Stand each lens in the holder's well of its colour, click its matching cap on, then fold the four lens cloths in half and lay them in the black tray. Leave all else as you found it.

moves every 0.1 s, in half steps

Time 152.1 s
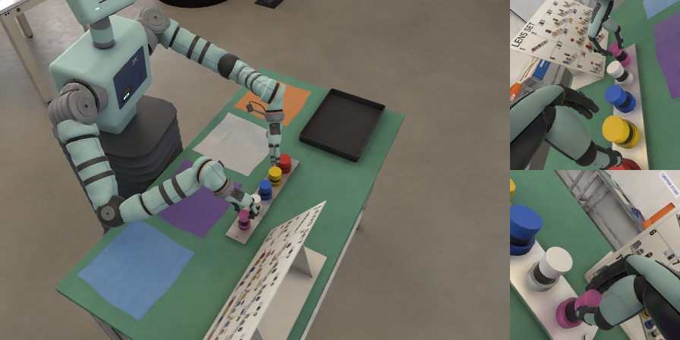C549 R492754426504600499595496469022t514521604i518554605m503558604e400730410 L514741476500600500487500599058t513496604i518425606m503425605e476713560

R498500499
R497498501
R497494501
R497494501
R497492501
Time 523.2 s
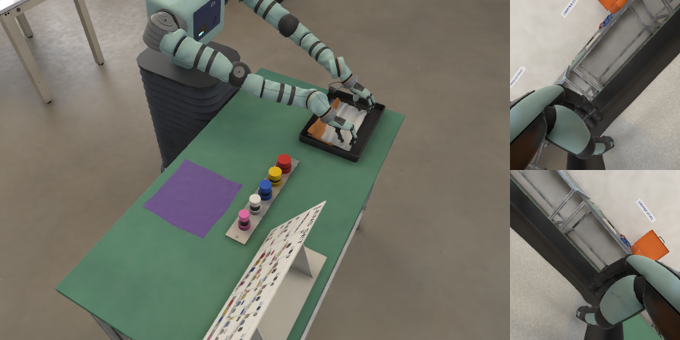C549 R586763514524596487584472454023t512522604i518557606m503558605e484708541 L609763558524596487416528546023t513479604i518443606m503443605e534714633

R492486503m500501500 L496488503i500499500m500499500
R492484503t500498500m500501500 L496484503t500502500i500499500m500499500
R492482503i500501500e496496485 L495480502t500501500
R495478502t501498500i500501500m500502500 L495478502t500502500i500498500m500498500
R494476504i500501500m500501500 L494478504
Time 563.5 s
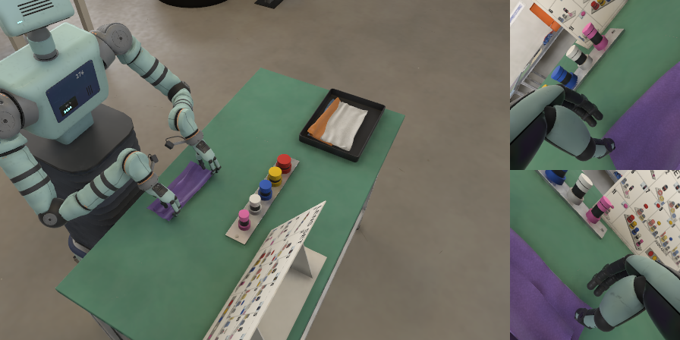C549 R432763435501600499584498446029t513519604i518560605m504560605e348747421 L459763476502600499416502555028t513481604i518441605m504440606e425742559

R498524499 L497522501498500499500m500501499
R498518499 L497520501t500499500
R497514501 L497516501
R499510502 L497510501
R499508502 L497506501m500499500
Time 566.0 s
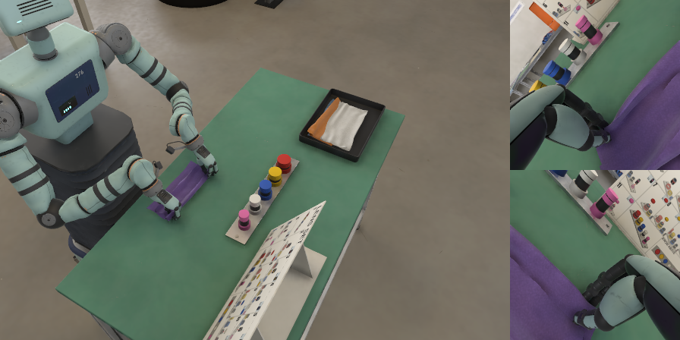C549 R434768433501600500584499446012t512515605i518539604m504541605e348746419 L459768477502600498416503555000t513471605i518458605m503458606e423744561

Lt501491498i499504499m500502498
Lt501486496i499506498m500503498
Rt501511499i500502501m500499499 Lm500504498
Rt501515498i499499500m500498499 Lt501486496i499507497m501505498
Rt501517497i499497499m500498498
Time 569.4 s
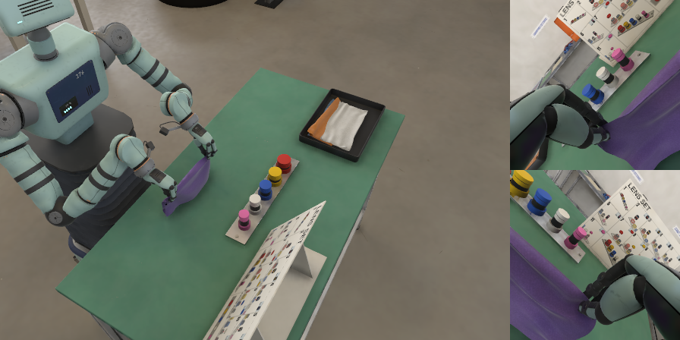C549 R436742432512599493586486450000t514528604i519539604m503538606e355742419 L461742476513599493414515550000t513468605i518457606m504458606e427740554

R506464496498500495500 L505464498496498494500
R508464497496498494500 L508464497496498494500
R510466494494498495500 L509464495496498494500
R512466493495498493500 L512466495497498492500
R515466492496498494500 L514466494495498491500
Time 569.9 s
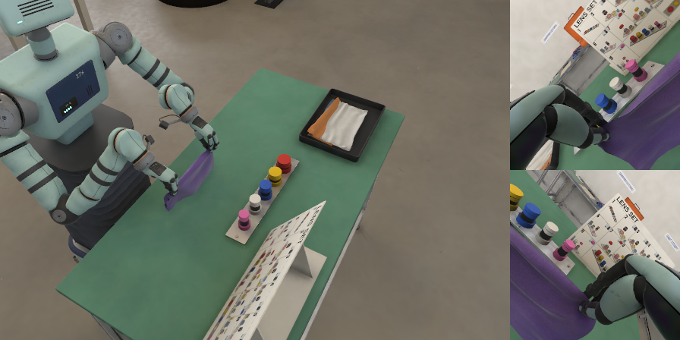C549 R440733431517598490585480452000t514528604i519539604m503538606e360739419 L464733474519598490415521548000t513468605i518457606m504458606e430738550

R515466492496498494500e517478484 L515466492495500493500
R514468494496500494500 L515470492496500494500
R512474495496500494500 L512474495496498494500
R507480495498500495500 L508478497
R504486497497500496500 L505486498499500497500
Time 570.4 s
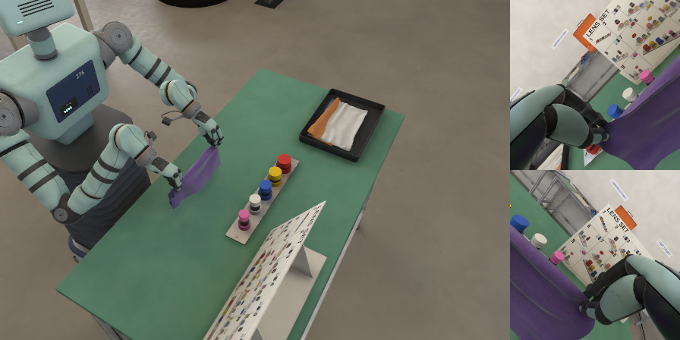C549 R444726429522597488584475453000t514528604i519539604m503538605e363735416 L468726472524596487415527546000t513468605i518457606m504458606e433734548

R501490498 L503490499
hold
R497496501501498498500
L497498501
R497498501500500500500
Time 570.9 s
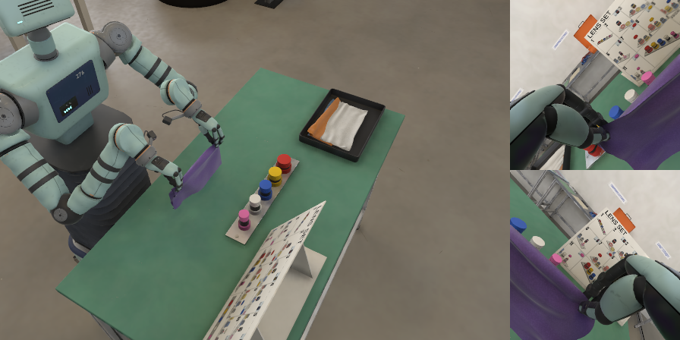C549 R444725429524596487585473454000t514528604i519539604m503538605e363735416 L468725472524596487416528546000t513468605i518457606m504458606e434734548

hold
hold
hold
B500501500
B501506500
B503513500
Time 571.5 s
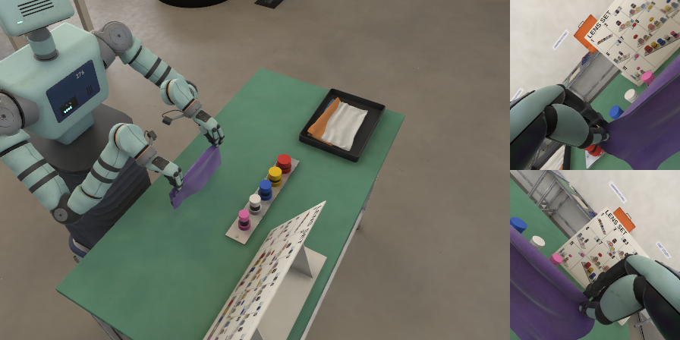C549 R445725429523596487584473453000t514528604i519539604m503538605e364735417 L469725472525596487416528546000t513468605i518457606m504458606e434734549

B504521500
B505528500
B507535500
B508541500
B509547499
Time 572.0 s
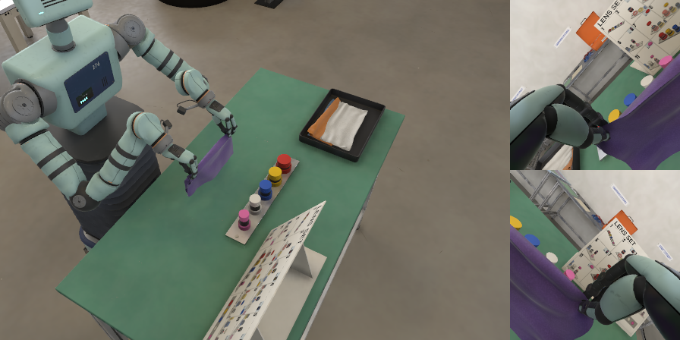C549 R456725442523596487584473454000t514528604i519539604m503538605e375735430 L480725486525596487416528546000t513468605i518457606m504458606e445734562

B510551499
B511556500
B512561500
B513564500
B513566500
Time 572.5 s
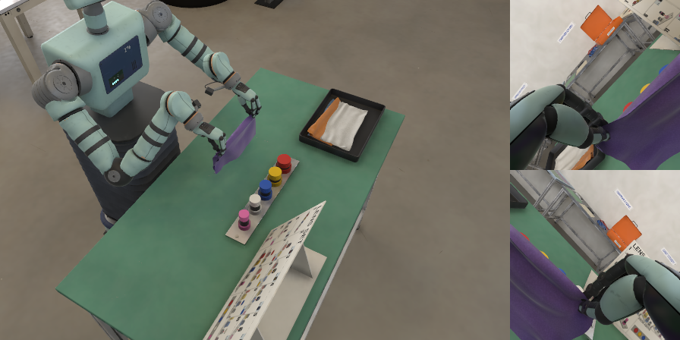C549 R476725467523596487584473453000t514528604i519539604m503538605e395735454 L500725510524596487416528546000t513468605i518457606m504458606e466734586

B513568500
R497496501 B513569500
B514570499
B514569499
B513568500
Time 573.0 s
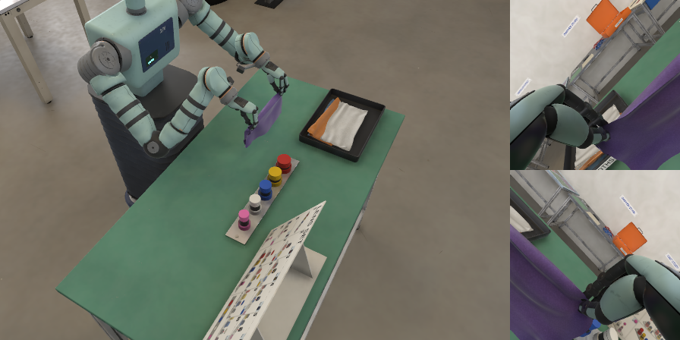C549 R501725497523596487584473453000t514528604i519539604m503538605e420735484 L525725540524596487416528547000t513468605i518457606m504458606e490734616

B512566500
B512564500
B512559500
B511555500
B510551499
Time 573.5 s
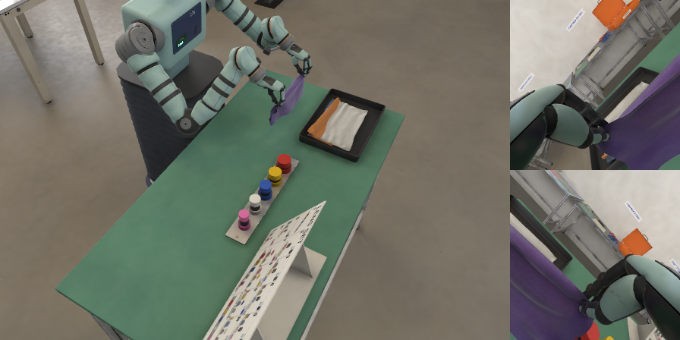C549 R523725524523596487584473453000t514528604i519539604m503538605e442735511 L547725567524596487416528546000t513468605i518457606m504458606e512734643

B509546499
B508540500
B506533500
B505526500
B504519500
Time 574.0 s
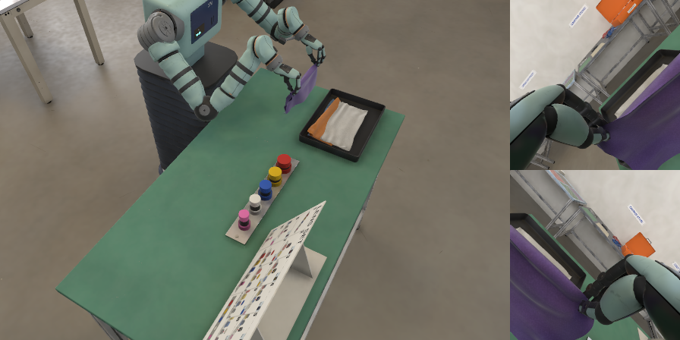C549 R537725540523596487584473453000t514528604i519539604m503538605e455735527 L561725583524596486416528547000t513468605i518457606m504458606e526734658

B502513500
hold
hold
hold
hold
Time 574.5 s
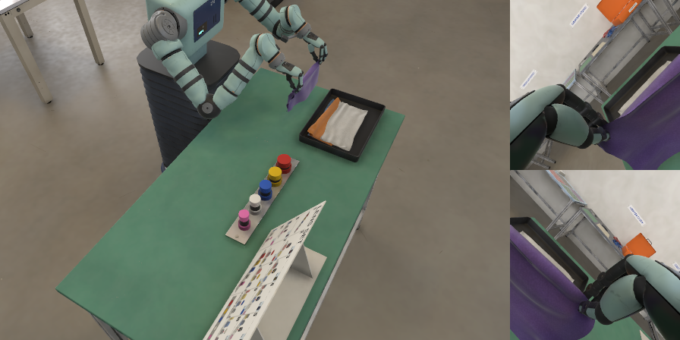C549 R538725542523596487584473453000t514528604i519539604m503538605e457735530 L562725585524596487416528547000t513468605i518457606m504458606e528734661

hold
hold
hold
hold
hold
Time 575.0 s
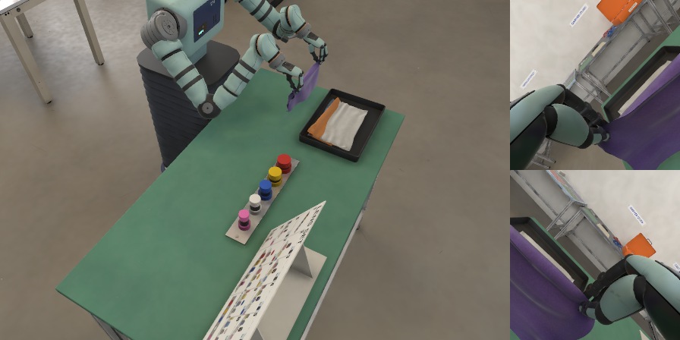C549 R538725542523596487584473453000t514528604i519539604m503538605e457735530 L563725585524596487416528547000t513468605i518457606m504458606e528734661

hold
hold
R501498498 L503498499
R506498496 L505498498
R511500492 L510500494
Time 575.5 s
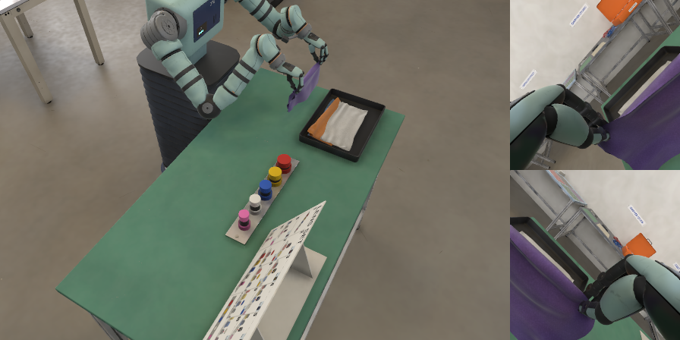C549 R539725541523596487584473453000t514528604i519539604m503538605e458734529 L563725585524596487416528547000t513468605i518457606m504458606e528733661

R517502488 L517502488
R520504485 L522504486
R524504483 L526506484
R526504484 L526506484
R526506484 L526504484
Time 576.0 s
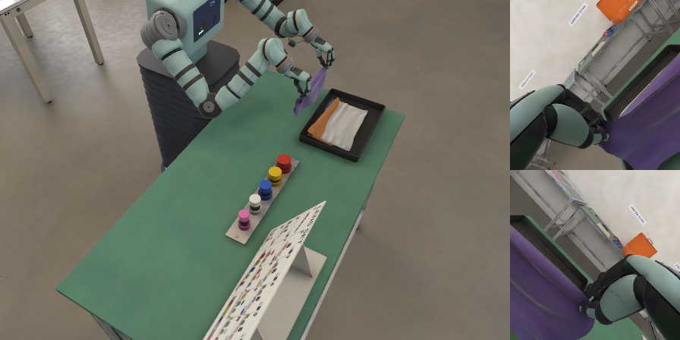C549 R546727537523596487584474453000t514528604i519539604m503538605e459731527 L570727581524596487416527547000t513468605i518457606m504458606e531731660

R527504482 L526504484
R527504482 L528504483
R527506482 L528504483
R527504482 L526504484
R524506483 L523506485
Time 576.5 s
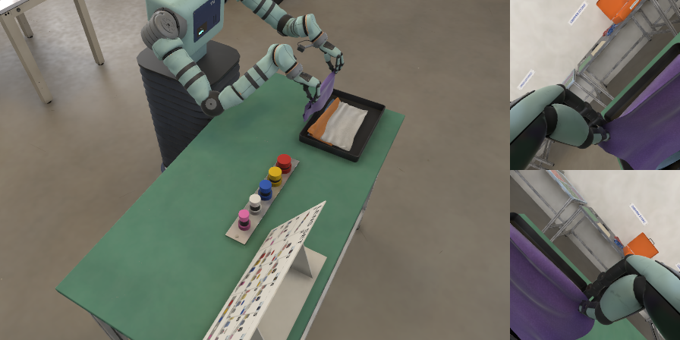C549 R554730532523597487584474453000t514528604i519539604m503538605e462727525 L578729576524596487416527547000t513468605i518457606m504458606e533727657

R523508485e507482490 L523508485
R520510487 L520510487
R514512489 L516514490
R513516491500500500500 L514516494
R512518493 L512516495500500500500
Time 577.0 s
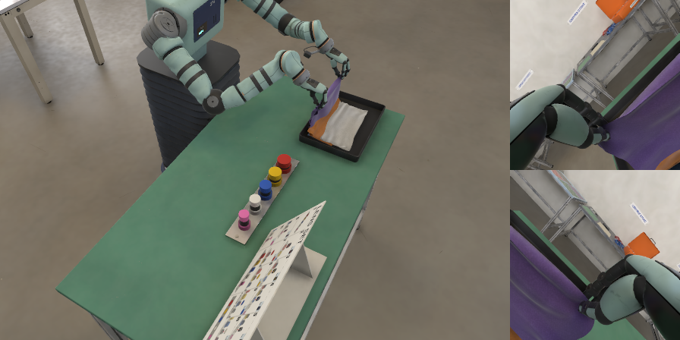C549 R560734529523597487584474453000t514528604i519539604m503538605e464724524 L584734572524596487416527547000t513468605i518457606m504458606e534725656

R512516495502500501500 L512516493
R512514493 L512516493501500503500
R513514491 L515514492
R514514489500500500500 L516512490
R516512490 L516512490
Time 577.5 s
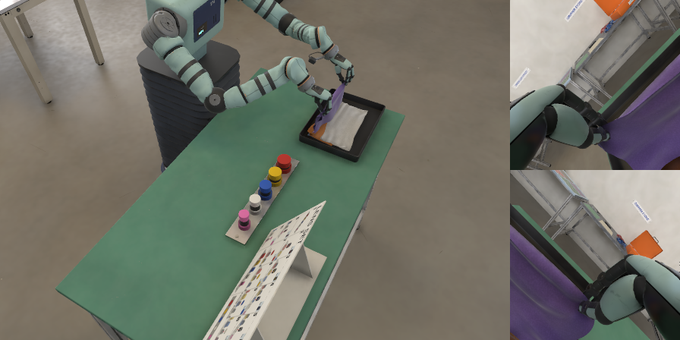C549 R564739526522597488584475453000t514528604i519539604m503538605e465723525 L589739570523597488415526547000t513468605i518457606m504458606e534724654

R516510490500500500500 L516512490500500500500
R516510490 L516510490
R514510489502500501500 L515510492
R513512491 L512512493500500500500
R512514493 L512514493
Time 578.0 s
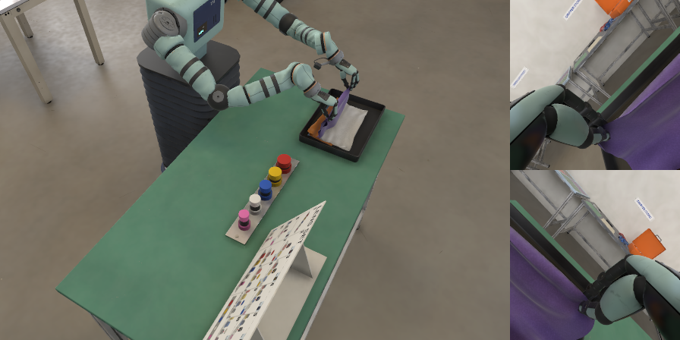C549 R569743523521597489585476452000t514528604i519539604m503538605e468721526 L594743567522597488415525547000t513468605i518457606m504458606e535722650

R509518495499500502500 L509518495501500503500
R504520495 L505520498
R504520497 L504522497e503496495
R503520499502500501500 L503522499
R504520497 L505520498
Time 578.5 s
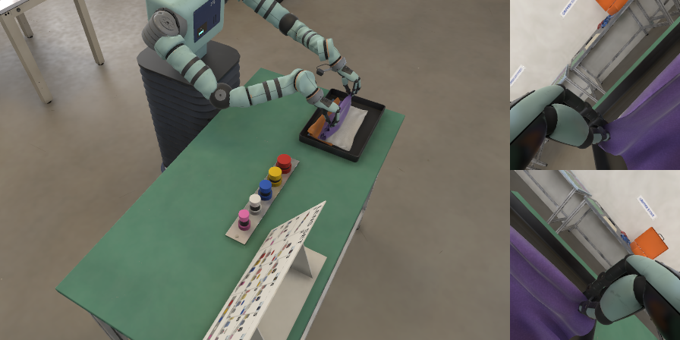C549 R572749522520597488585477452000t514528604i519539604m503538605e469721527 L596749566521597489415524547000t513468605i518457606m504458606e535722649

R504518495 L506518496
R507514495 L507514495
R510512494499500497500 L510512494
R511510492 L512510495
R511510492498498499500 L512510495499500497500
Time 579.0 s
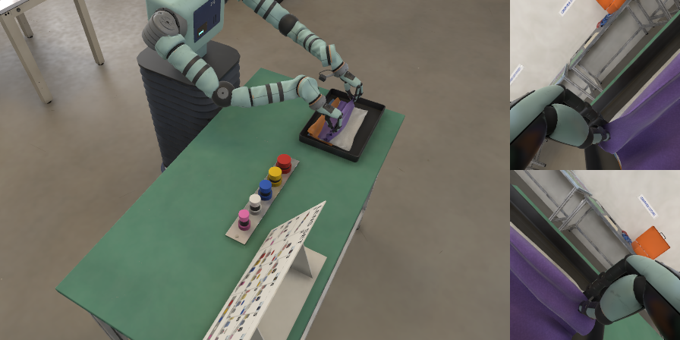C549 R575755520520597489585477452000t513528604i519539604m503538605e471720529 L599755564521597488415524547000t513468605i518457606m504458606e535720646

R512510493 L512510495
R512510493499500497500 L512510493499500497500
R511510492 L512510493
R511508492499500497500 L510510494499500497500
R510508494 L510508494
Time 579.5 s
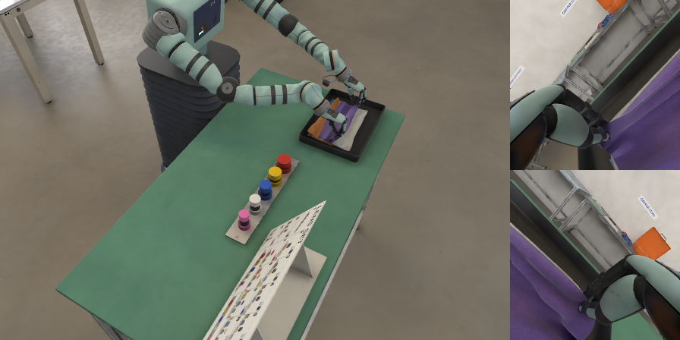C549 R579758518521597488585476453000t513528604i519539604m503538605e475717532 L603759561523597488416526547000t513468605i518457606m504458606e534718642

R509508495 L510506494
R510506494 L510508494
R508506493 L510506494
R507506495 L509506495
R507506495 L509506495
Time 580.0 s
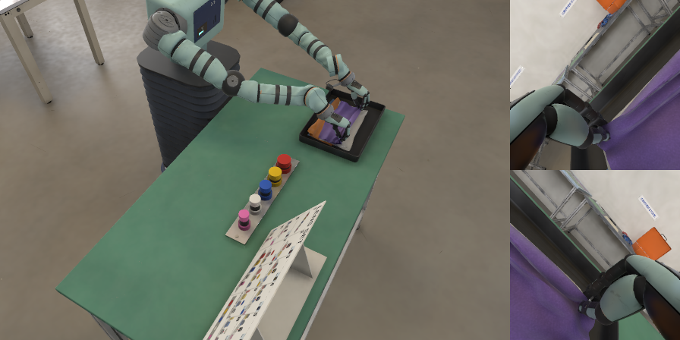C549 R583762516522597488585475453000t513528604i519539604m503538605e479713536 L607762559523597488416526547000t513468605i518457606m504458606e533715636

R506504496 L506506496
R504504497 L504504497
R501502498e532462544 L502500501
Re527464544 L499496502
R493492501498502499500 L498496504
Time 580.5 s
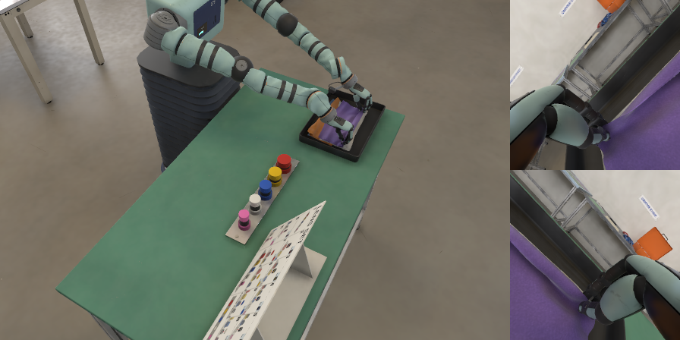C549 R585764515522597488585475453000t513528604i519539604m503538605e487704546 L609764558523596488416526547000t513468605i518457606m504458606e532711630

hold
hold
R490496502
hold
hold
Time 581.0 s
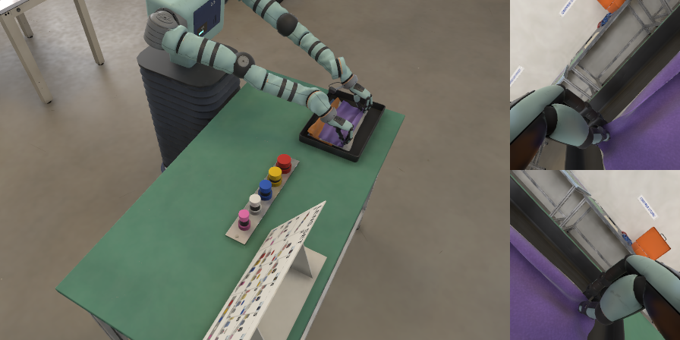C549 R585764515522597487584475453000t513528604i519539604m503538605e487703548 L609764558523596488416526547000t513468605i518457606m504458606e532711630

hold
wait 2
Rt500508497i498496498m501498498e495506493 Lt501489496i499507497m500503498
Rt500505499i499502500m500504499e492510485 Lt500495498i499502499m499499499
Rt499502500i500508501m500511501 Lt500501499i500495500m499494499
Rt499501501i500510501m500511501 Lt500503499i500493500m500493499
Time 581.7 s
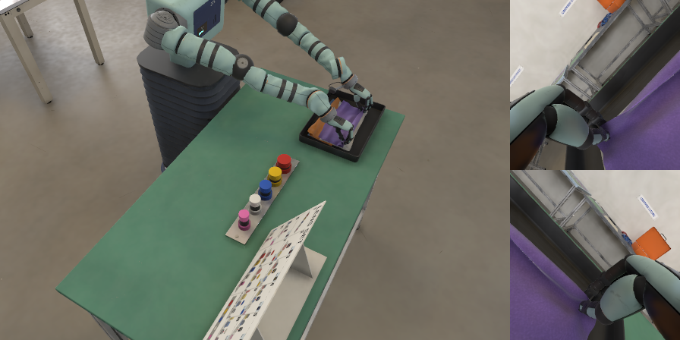C549 R585764515522597487584475453000t513529604i518542605m503542605e487704546 L609764558523596488416526547000t513468605i518456606m503456606e532710629

Ri500509501m501509500 Lm500494500
Lt500503500
Ri500502500m500501499 Lm500499500
Li500500499
R492492503t500496500i500503500m500504500 Lt500504501i500497500m500496500
Re495506491 L494492504t500504500
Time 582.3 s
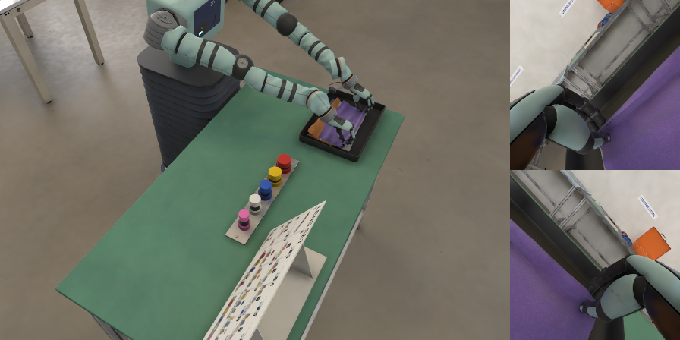C549 R585764515522597487584475453008t512529605i518550605m503550605e486704546 L609764558523596488416526547009t513471604i518450605m504450605e532710629

R492492503t500495499i500504500 Lt500505500i500494500m500494500
R492492503t500495500i500504500m500504500 L495492502t500505500m500496500
R492492503i500504500 Li500496500m500496500
R492490503t500496500m500504500 L494492504t500503500
R492490503i500502500m500502500 L494490504
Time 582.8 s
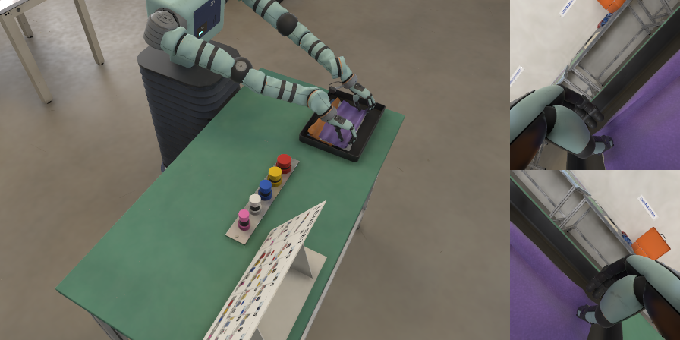C549 R585763515522597487584475453021t512522605i518556605m504556605e485706543 L609763558523596488416526547022t512478605i518443605m503443605e532711630

R492490503 L496490505
R492488503i500501500m500501500 L496488505t500501500i500499500m500499500
R492486503i500501500 L494486504
R493482501t501499500i500501500m500501500 L494484504t500501500i500498500m500499500
R493480501i500501500 L494480504
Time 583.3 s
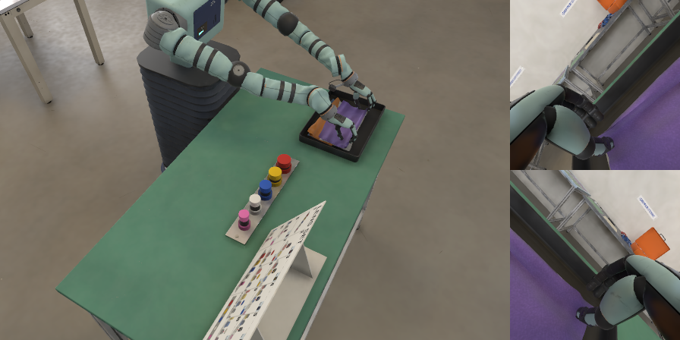C549 R585760514522597487584475452025t512521604i518558605m504558605e483707540 L609760558523596488416526547025t512479604i518442605m503442605e533711632

R492478503t500498500i500502500m500502500 L496478505t500502500i500498500m500499500
R491476505 L496476505m500499500
R490474506t500497500i500503500m500503500 L491474505t500503500i500498500m500497500
R486470506502500501500t500498500i500502500 L486472506499500502500m500498500
R480468510503498504500t500496500i500504500m500503500 L481468511500500504500t501504500i500496500m500496500
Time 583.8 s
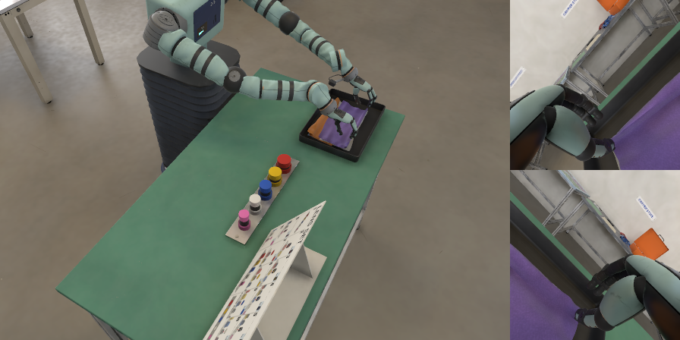C549 R584754515522597488584475452030t513518604i518561605m504561605e480709534 L608755559523597488416526547030t512482604i518439605m503439605e534712636

R476466513503498504500 L478464514503500504500
R475464515503500504500t500495500i500504500m500504500 L473464514505500504500t500505500i500496500m500496500
R470466516504500506500t500497500 L472466517504500506500m500497500
R464470520505500509500t500496500i500504500m500504500 L464470520503500508500t500504500i500496500m500496500e508506524
R458476526506500510500 L459476525505500509500
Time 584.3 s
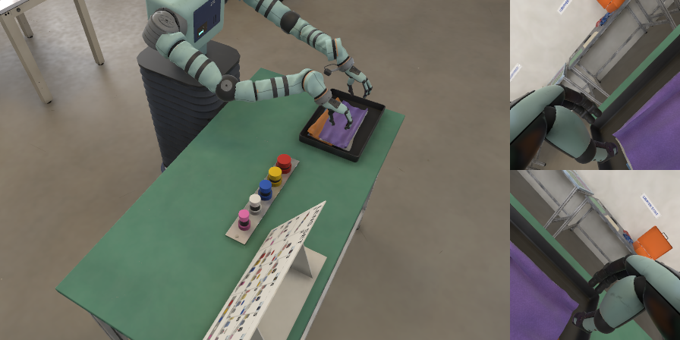C549 R576746519517598491586481452039t512513604i518566605m504566605e474713527 L600746563518598490414520547040t512487604i518435605m503434605e536716644

R456478527506500510500t500496500i500504500m500504500 L456478527506500510500t500504500i500496500m500496500
R450482529507500512500 L452482530507500512500t500503500
R449484531506500514500t500496500i500503500m500504500 L448484530507500512500t500504500i500497500m500497500
R449484531507500512500 L448484530509500513500
R452484530507500512500t500497500i500503500m500503500 L452486530507500512500t500503500i500497500m500497500
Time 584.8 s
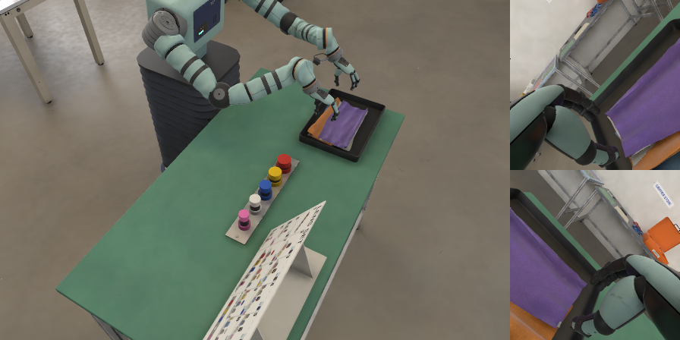C549 R563742527507600496587492452049t512509604i518570605m504570605e468718524 L587742570508600496413509548049t512492604i518430606m503430605e536721650

R458486526505500512500e493506497 L458486526505500512500
R467490522505500509500e496502498 L466488519506500510500t500502500
R479492516504500506500t501499500m500501500 L478492514
R487494509 L488494507503500504500
R494498504501500503500 L494496504
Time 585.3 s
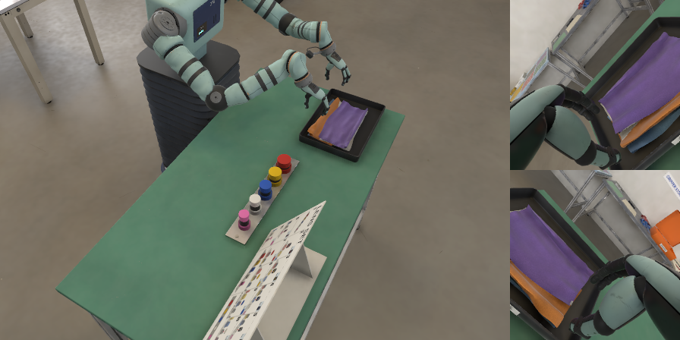C549 R555740532500600500587500451053t513507604i518572605m504572605e466720523 L579740575501600500412501548053t512494604i518428606m503428605e534723652

hold
hold
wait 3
R499496502
hold
R498496504
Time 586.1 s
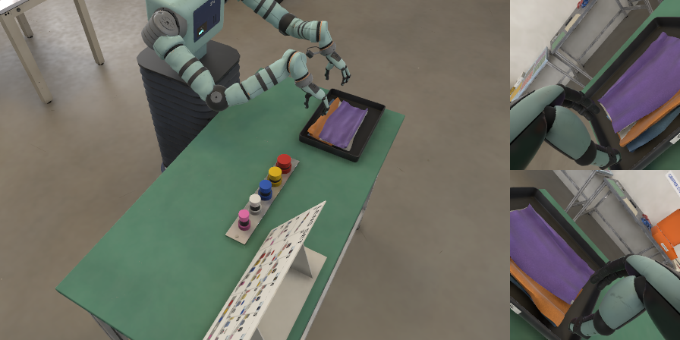C549 R555740532500600500587500452053t513507604i518572605m504573605e467720523 L579740575501600500413501548053t512494604i518428606m503428605e534723652

hold
hold
R490496497t500499500i500501500m500501500 L496494509i499499500m500499500
R481492498t500497500i500503500m500502500 L494492517t500502500i499497500m500497500
R470488501 L486490524
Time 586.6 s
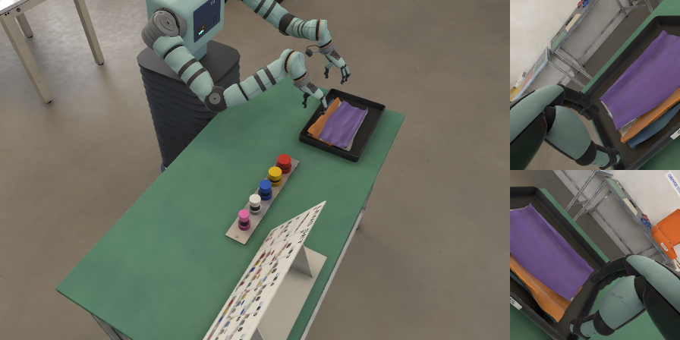C549 R553739532500600500588500452056t513505604i518574606m504574605e466721523 L579739578501600500413501548056t512495604i517427606m503426605e534724654

R463484507m500502500 L475486528t500502500
R455482511t500497500i500503500m500504500 L466482533t500504500i500497500m500497500
R449480513m500503500 L463480535t500503500e499510526
R446480514t500495500i500505500m500505500 L460478536t500505500i500495500m500495500e499510526
R448480515t500497500i500502500m500502500 L460478536t500503500i500497500m500497500
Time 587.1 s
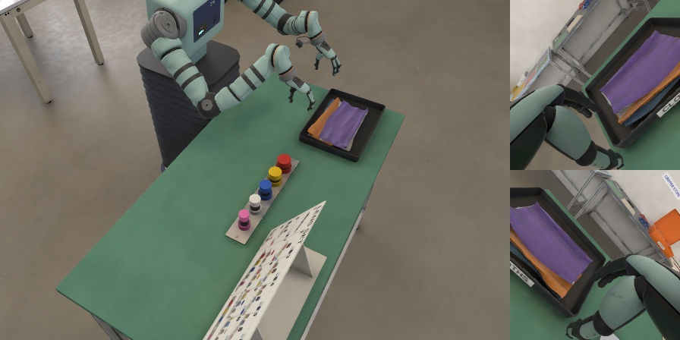C549 R540735534500600500588500452065t513501604i518578606m503578605e459725520 L569735586501600499413502549065t512499604i517422606m503422605e533728661

R448480515t500495500i500505500m500505500 L460480536t500505500i500495500m500495500
R447480517t500497500i500502500m500502500 L459480538t500503500i500497500m500497500
R447478517t500495500i500505500m500505500 L459478538t500505500i500495500m500495500
R448478515t500497500i500502500m500503500 L460480536t500503500i500498500m500497500
R448478515t500495499i500505499m500506500e485498486 L460480536t500505500i500496500m500495500
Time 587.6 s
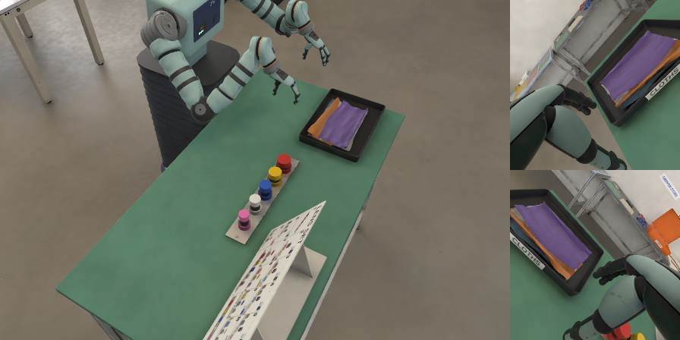C549 R526730538500600500587500452076t513495604i518584606m503583605e454729519 L558730596501600499413502548077t512505604i517416606m503416605e531731666

R448480515t500498500i499502500m500503500e483484472 L461480534e509490527
R452482512t500495499i500505499m500505500e480468459 L465480532t501504499i500495499m500495500e524472538
R458484509t500499500i500501500m500501500e480458455 L472482531t501502500i500498500m500498500e528462543
R469488505t500497499i500502499m500503500e483464463 L481488526t500502499i500498499m500497499e522468537
R478490500e488474474 L489492519m500499500e514476527
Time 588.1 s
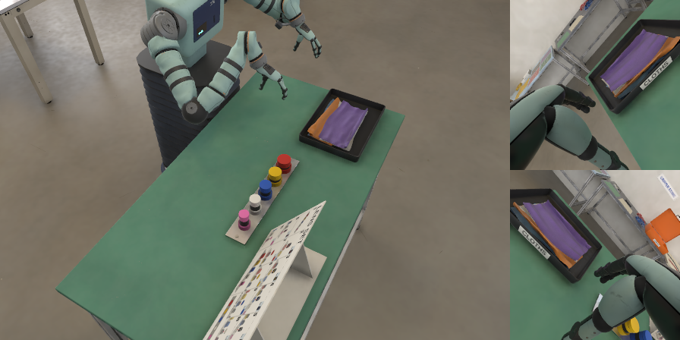C549 R515726540500600500587500452080t513491604i518587605m503588605e448721509 L551726604502600500413502548081t513510603i518412605m503411605e535725676

R487494498e493486488 L495494511t500501500
hold
hold
hold
hold
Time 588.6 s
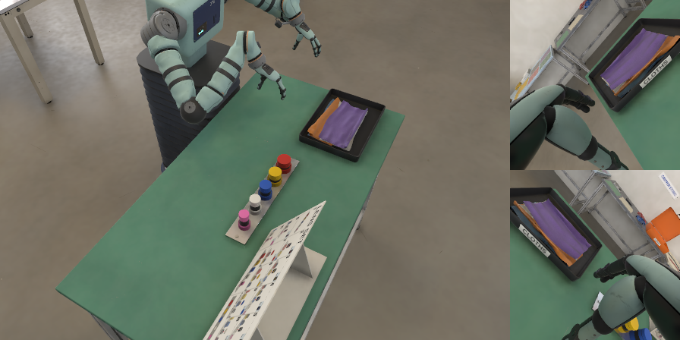C549 R515726540500600500587500451080t512489603i518585605m503589605e447720507 L551726605501600500413501548081t513511603i518411604m503411606e536723678

hold
hold
hold
hold
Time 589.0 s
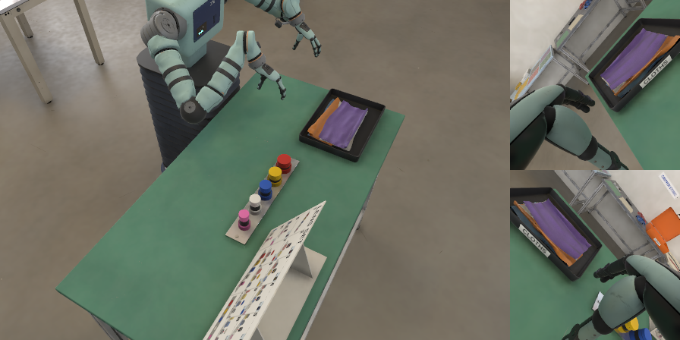C549 R515726540499600500587500451080t512489603i518585605m503589605e447719507 L551726605501600500413501548081t513511603i518411604m503411606e536723678

hold
hold
hold
hold
hold
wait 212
done
